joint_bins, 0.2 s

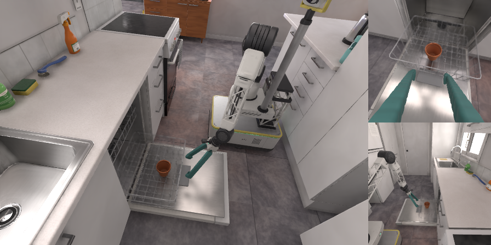R joints -71 49 117 94 -23 -33, 483 719 317, 44 6 -90, 13 -99 -1, 132. Torso joints 117. Camera 501 1443 1472, 5 -71 -71, -99 -14 7

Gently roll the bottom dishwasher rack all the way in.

127 137 120 146 124 128 177 128
